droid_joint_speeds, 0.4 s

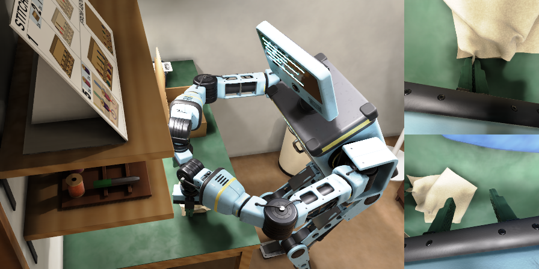R joints 121 15 -78 76 86 -100 52, 586 -62 82, -1 2 -100, 14 -99 -2, 60. L joints 121 19 -88 76 87 -91 -53, 596 89 26, 0 0 -100, -94 35 0, 2. Torso joints 311. Base. Camera 904 947 1255, -27 -68 -68, -94 32 5

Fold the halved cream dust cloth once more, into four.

[0.00, 0.00, 0.00, 0.00, 0.00, 0.00, 0.00, 0.46, -0.01, -0.02, 0.00, -0.03, 0.00, 0.00, -0.05, 1.00, 0.000, 0.000, 0.000, 0.000]
